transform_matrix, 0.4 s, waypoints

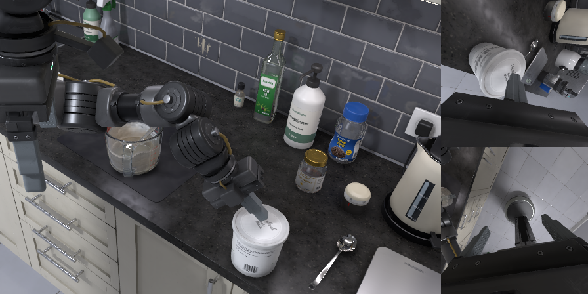R 387 7 1340, 0 0 -100, 0 -100 0, 110. L 741 153 1045, 65 -17 -74, 71 -19 67, 0. Camera 488 -435 1679, 20 77 -61, 98 -18 10
right matrix: 1.000 0.002 0.000 0.387 0.002 -1.000 -0.001 0.007 0.000 0.001 -1.000 1.340; gripper: 0.110
left matrix: 0.260 0.714 0.651 0.741 0.966 -0.192 -0.175 0.153 0.000 0.674 -0.739 1.045; gripper: 0.000

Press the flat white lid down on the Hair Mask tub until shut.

right matrix: 1.000 0.002 0.001 0.387 0.002 -1.000 -0.001 0.007 0.001 0.001 -1.000 1.340
left matrix: 0.261 0.712 0.652 0.709 0.965 -0.194 -0.175 0.162 0.002 0.675 -0.738 1.102; gripper: 0.052
